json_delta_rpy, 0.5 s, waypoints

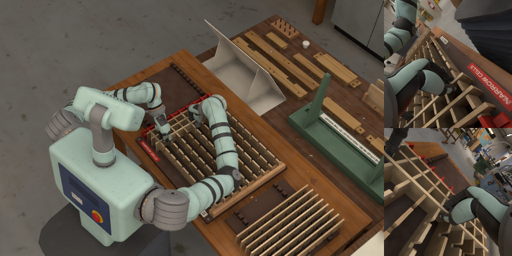R 524 70 46, -1 2 -100, 20 98 2, 2, tips 13 32 104, 18 46 105, 4 46 106. L 376 99 49, -1 1 -100, 20 98 0, 2, tips 13 -31 105, 18 -45 106, 3 -46 105. Base. Camera -418 -753 1585, 46 41 -78, 66 -75 0

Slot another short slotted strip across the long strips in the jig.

{"right": {"position": {"x": 0.2, "y": 0.3, "z": -3.6}, "grip": 0.03, "thumb": {"thumb_x": -0.1, "thumb_y": -1.3, "thumb_z": 0.1}, "index": {"index_x": -0.2, "index_y": 1.0, "index_z": 0.0}, "middle": {"middle_x": 0.0, "middle_y": 1.0, "middle_z": -0.1}}, "left": {"position": {"x": -0.1, "y": 0.1, "z": -3.1}, "rotation": {"roll": 0.1, "pitch": -0.1, "yaw": 0.0}, "grip": 0.03, "thumb": {"thumb_x": -0.1, "thumb_y": 1.1, "thumb_z": 0.0}, "index": {"index_x": -0.1, "index_y": -1.1, "index_z": 0.0}, "middle": {"middle_x": 0.0, "middle_y": -1.0, "middle_z": -0.1}}, "base": {"forward": 0.1, "left": 0.0, "turn_left": 0.0}}
